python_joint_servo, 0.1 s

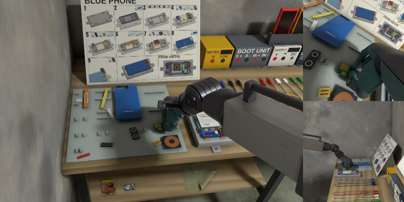R joints 46 74 149 -5 -39 27, 557 -509 11, 16 12 -98, 40 -92 -5, 0, tips 18 37 104, 20 56 103, 7 33 75, -8 29 69, -17 30 61. Torso joints 681. Base. Camera 487 56 588, 15 -74 -65, -97 -25 6
arm.servo_j([0.806, 1.297, 0.149, -0.085, -0.682, 0.475])
arm.gripper.move(0.000)
arm.move_thumb(0.018, 0.037, 0.104)
arm.move_index(0.020, 0.056, 0.103)
arm.move_middle(0.007, 0.033, 0.075)
arm.move_ring(-0.008, 0.029, 0.069)
arm.move_little(-0.017, 0.030, 0.061)
torso.move(0.681)
base.move(0.000, 0.000, 0.000)

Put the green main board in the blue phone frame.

arm.servo_j([0.806, 1.300, 0.148, -0.084, -0.685, 0.475])
arm.move_thumb(0.018, 0.040, 0.102)
arm.move_index(0.019, 0.053, 0.101)
arm.move_ring(-0.008, 0.029, 0.067)
arm.move_little(-0.016, 0.031, 0.062)
